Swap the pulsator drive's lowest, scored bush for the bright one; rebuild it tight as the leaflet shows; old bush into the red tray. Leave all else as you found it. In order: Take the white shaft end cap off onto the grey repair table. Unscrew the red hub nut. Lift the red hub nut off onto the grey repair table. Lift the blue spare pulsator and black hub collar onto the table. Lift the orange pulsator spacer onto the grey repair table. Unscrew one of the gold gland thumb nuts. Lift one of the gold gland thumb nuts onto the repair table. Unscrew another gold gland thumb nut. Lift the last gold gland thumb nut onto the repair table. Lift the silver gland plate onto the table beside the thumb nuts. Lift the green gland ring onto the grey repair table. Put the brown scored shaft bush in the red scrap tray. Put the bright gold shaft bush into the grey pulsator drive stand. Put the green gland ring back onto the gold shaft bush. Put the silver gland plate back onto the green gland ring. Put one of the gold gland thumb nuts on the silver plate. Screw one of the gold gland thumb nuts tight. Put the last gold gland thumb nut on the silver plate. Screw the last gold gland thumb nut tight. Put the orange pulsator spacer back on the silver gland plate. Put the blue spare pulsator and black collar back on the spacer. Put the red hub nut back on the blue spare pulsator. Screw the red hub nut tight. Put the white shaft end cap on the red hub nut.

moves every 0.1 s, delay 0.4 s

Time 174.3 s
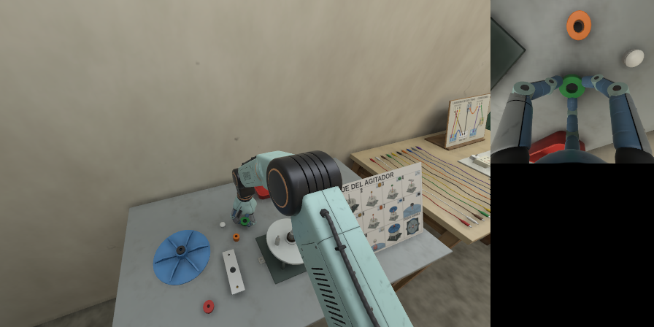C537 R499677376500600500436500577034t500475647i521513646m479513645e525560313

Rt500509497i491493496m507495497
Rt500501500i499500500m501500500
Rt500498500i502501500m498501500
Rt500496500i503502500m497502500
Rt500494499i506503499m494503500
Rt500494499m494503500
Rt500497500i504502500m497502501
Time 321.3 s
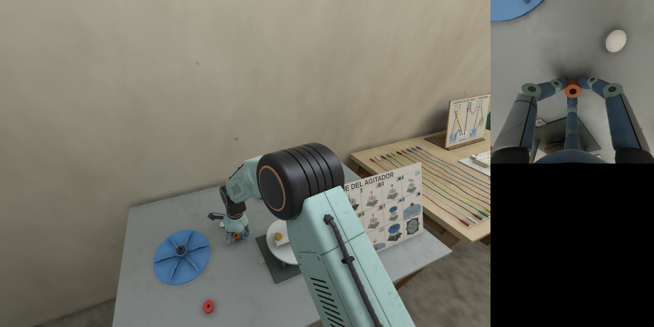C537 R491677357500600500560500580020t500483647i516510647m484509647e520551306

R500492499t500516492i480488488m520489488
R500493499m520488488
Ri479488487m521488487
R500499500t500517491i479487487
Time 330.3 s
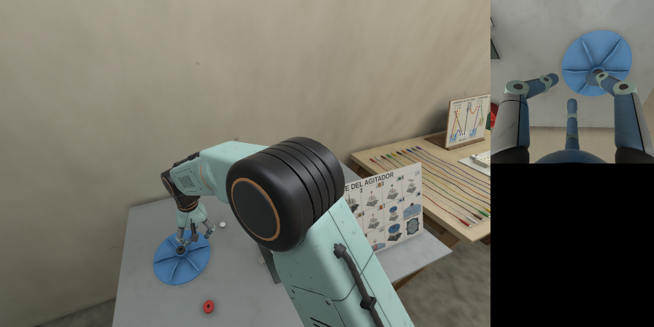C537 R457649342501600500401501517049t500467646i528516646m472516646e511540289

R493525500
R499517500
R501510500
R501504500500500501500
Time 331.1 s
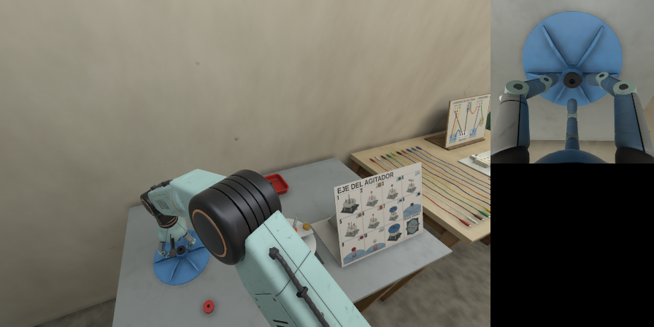C537 R441666341501600500401501517049t500467646i528516646m472516646e497556294

R500507500
R500515500
R500519501
R500519500
R500514500
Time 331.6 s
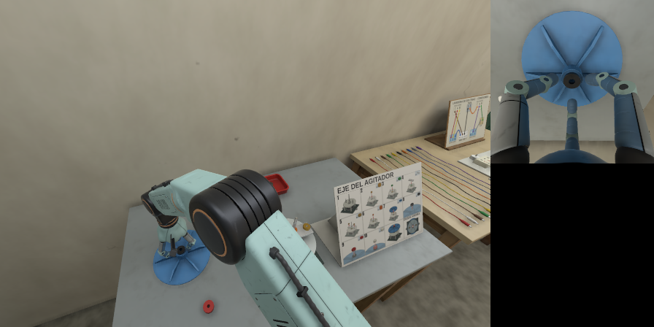C537 R441666341500600500401500517049t500467646i528516646m472516646e497556294

R500508500
R500504500
R500502500
hold
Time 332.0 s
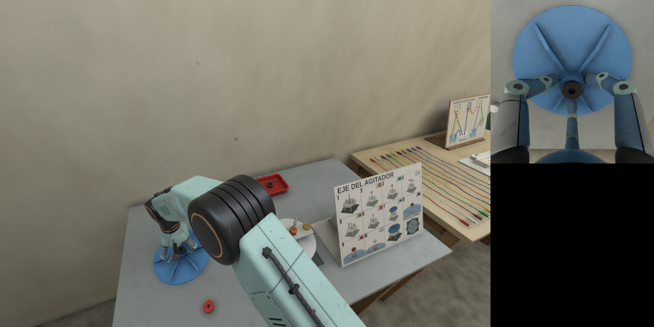C537 R441674341500600500401500517049t500467646i528516646m472516646e495560295

hold
hold
Rt500504500i497498500m504498500
hold
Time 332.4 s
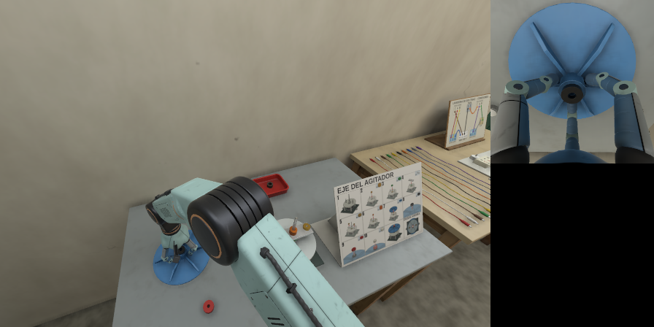C537 R441676341500600500401500517049t500467646i528516646m472516646e495562296

Rt500504500
Rt500504500i497498500m504498500
Rt500504500i497498500
Rt500504500i497498500m503498500
Rt500499500i497498500m499500500
Rt500510496i488493495m513493495
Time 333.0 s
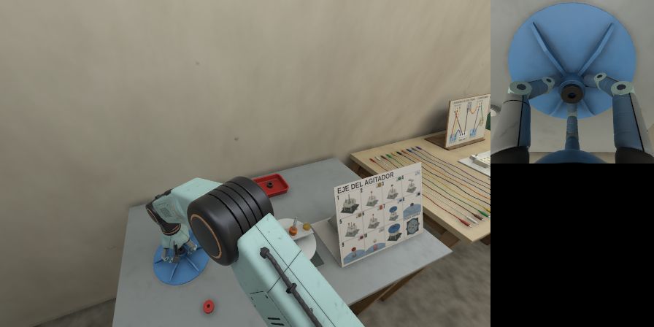C537 R441676341500600500401500517041t500472646i525514646m475514646e495562296

Rt500522490i475486486m526485485
Rt500524489i473485484m528484483
R500498500t500521491i476486487m524485486
R500493500t500520491
R500491500
R500493500
R500496500t500521490i475485485m525484485
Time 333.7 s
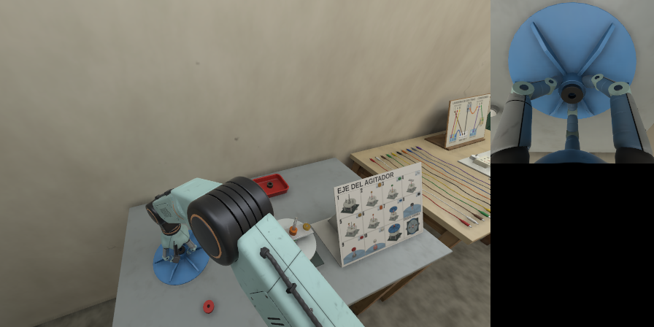C537 R441676341500600500401500517034t500475646i522513646m479513646e495562296

Rt500524488i472483482m528482482
Rt500527486i469481479m531481479
R500499500t500528485i468480477m533480477
hold
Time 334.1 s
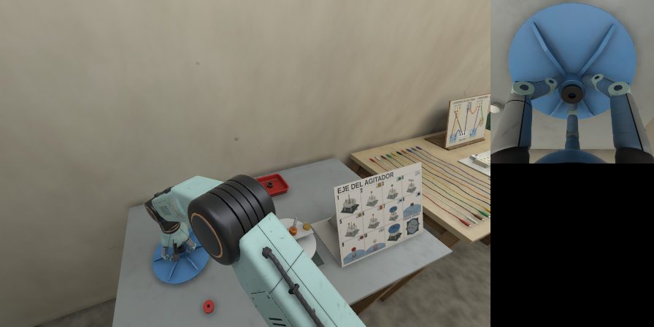C537 R441673341500600500401500517034t500475646i521513646m479513646e495560295

R500494500m532480477
R501484500
R504472500
R510461500
R519457500
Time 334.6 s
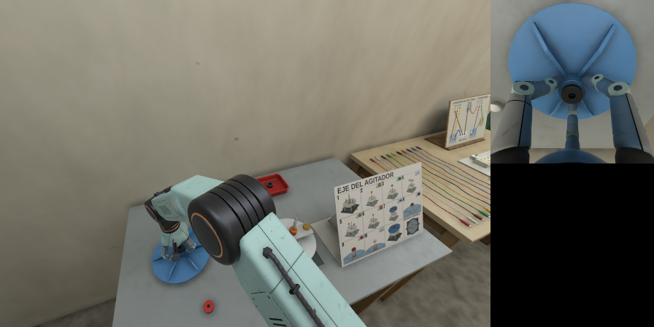C537 R441673341500600500401500517033t500475646i521512645m479513646e495560295

R528457501
R536463502
R542469502
R546473501
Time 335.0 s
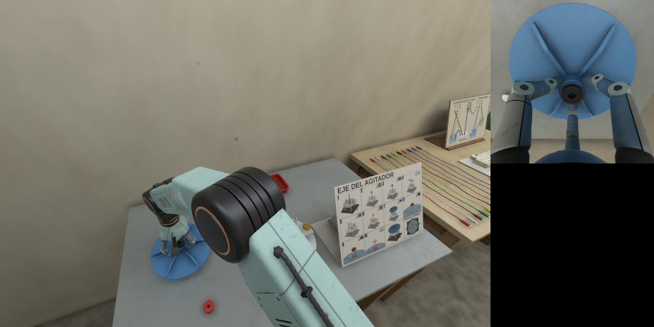C537 R443662341500600500401500517033t500475646i521512645m479513646e499553293

R546475502
R547475502
R547476502
R547476502
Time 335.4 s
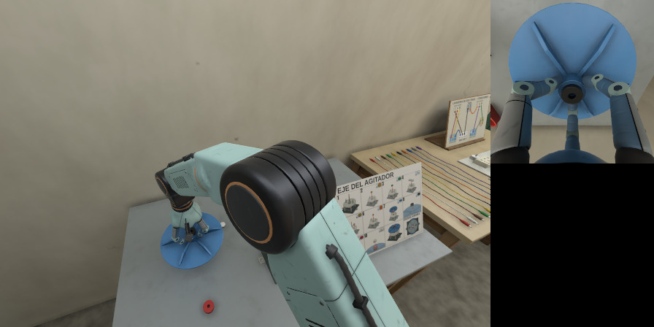C537 R457646342499600500401499517033t500475646i521513645m479513645e511539289

R548475502500499499500
R547475502m531479477
R547476502
R547476502
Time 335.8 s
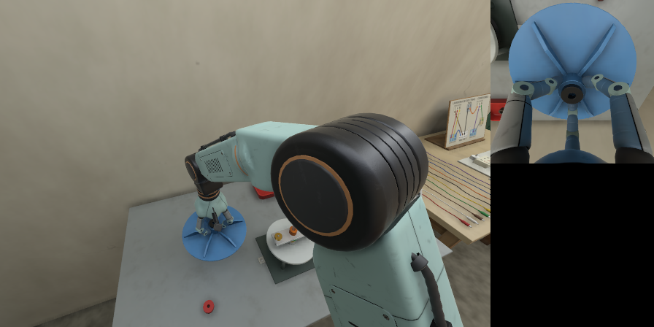C537 R477635343499600500401499517033t500475646i521513645m479513645e524529283

R547476502
R546476502
R546476502
R547476502i469479478
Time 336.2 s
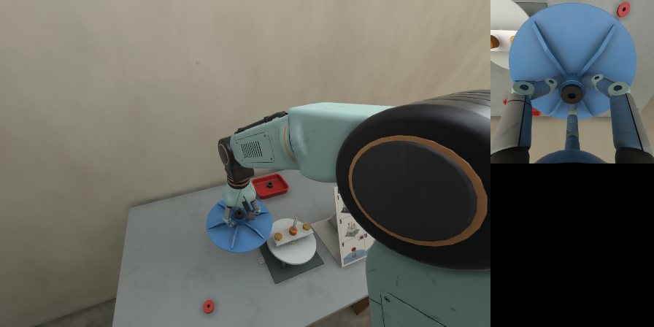C537 R498625343499600500401499516033t500475646i521513645m479512645e536522276

R547479502
R544489502500499499500
R537504502
R527518502
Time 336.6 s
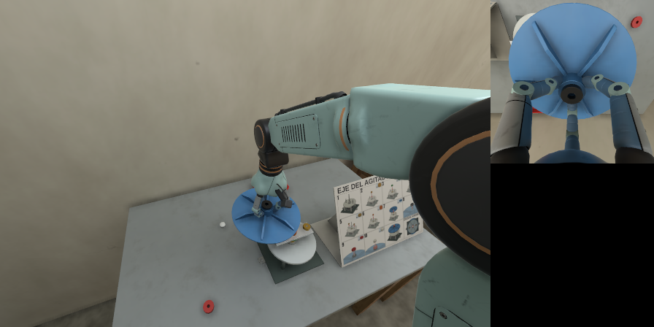C537 R518614344499600500401499516033t500475646i521513645m479512645e544517268

R515527502
R506526501
R502518500500500499500
R500509499
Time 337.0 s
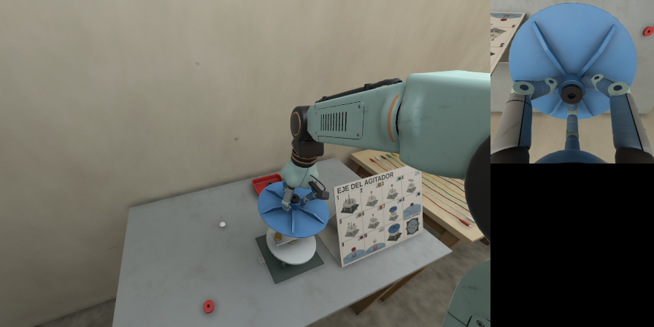C537 R537610345499600500401499515033t500475646i521512645m479512645e549516265

R500503500
R500501500
hold
hold
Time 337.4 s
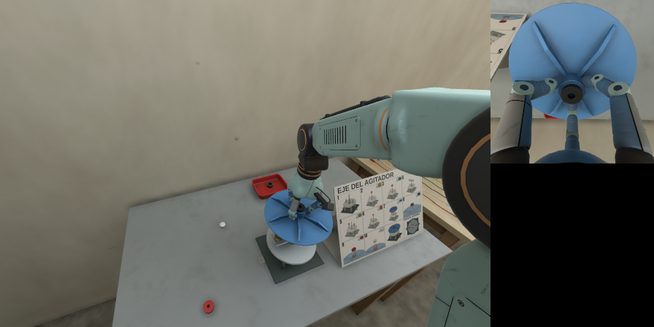C537 R541621345500600500401500515033t500475646i521512645m479512645e549517269

Ri470478478
hold
hold
R500503500
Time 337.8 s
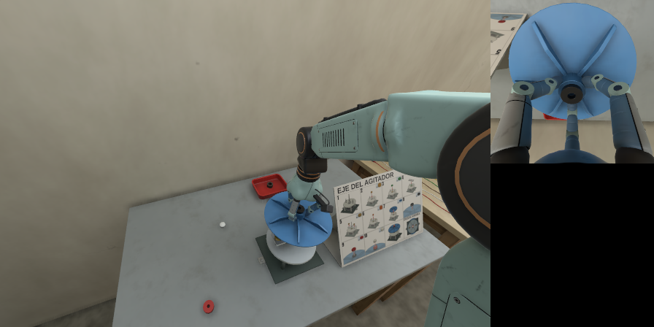C537 R541622345500600500401500515033t500475646i521512645m479512645e549517269

R500507499500499500500
R500510499
R500511500
R500514500
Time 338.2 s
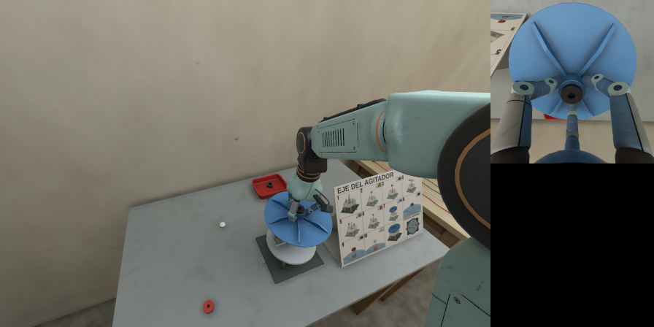C537 R541622345500600500401500515033t500475646i521512645m479512645e549517269

R500516500
R500515500
R500514500
R500516500
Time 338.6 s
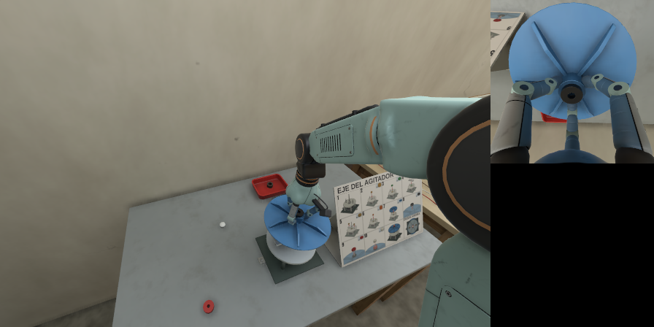C537 R541627345500600500401500514033t500475646i521512645m479512645e549518271

R500518500m531479478
R500516500
R500510500
R500505499
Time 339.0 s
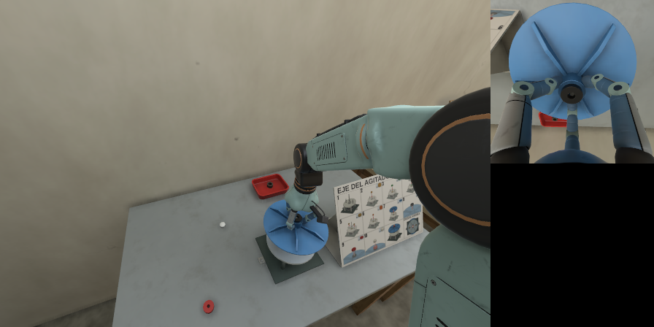C537 R541634345500600500401500514033t500475646i521512645m479512645e548520275

hold
R500500500
R500500500
hold
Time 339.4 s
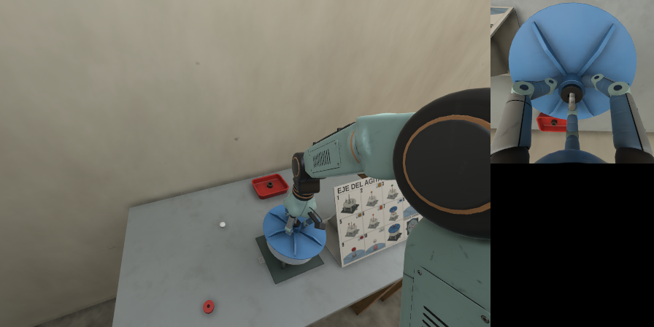C537 R541640345500600500401500514033t500475646i521512645m479512645e548521278

hold
Rt500515493i483488491m517488491
Rt500501500i499500500m501500500
Rt500498500i502501500m498501500
Rt500496500i503502500m497502500
Rt500496500i503502500m497502500
Rt500497500
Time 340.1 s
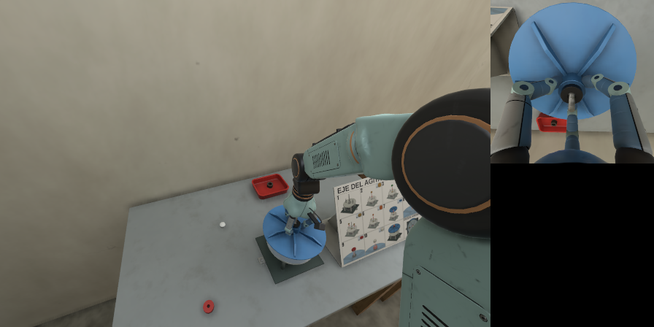C537 R541640345500600500401500514033t500475646i521512645m479512645e548522279

Ri502501500m498501500
Rt500499500i502501500m498501500
Rt500499500m498501500
Ri502501500
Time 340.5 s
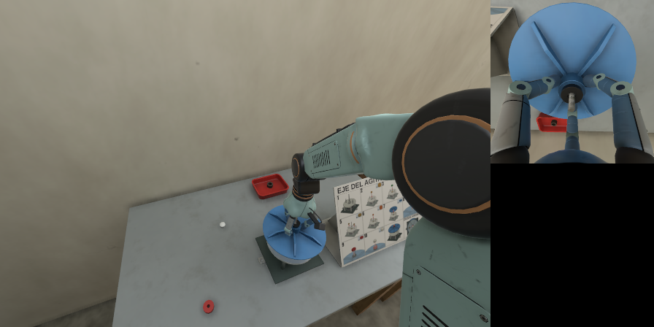C537 R541640345500600500401500514041t500470646i524514646m476514646e548522279

R500495500t500499500
R500485500
R500474499i501500501m499500501
R500464499
R496464497
R488472492
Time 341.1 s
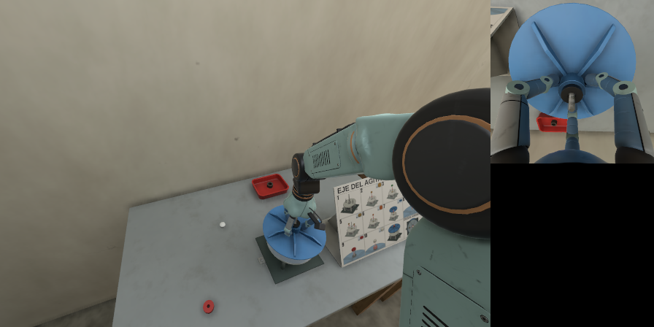C537 R541639345500600500401500514047t500468646i527516646m473516646e548521278

R478487486
R469503480
R464513476
R461516474500501501500
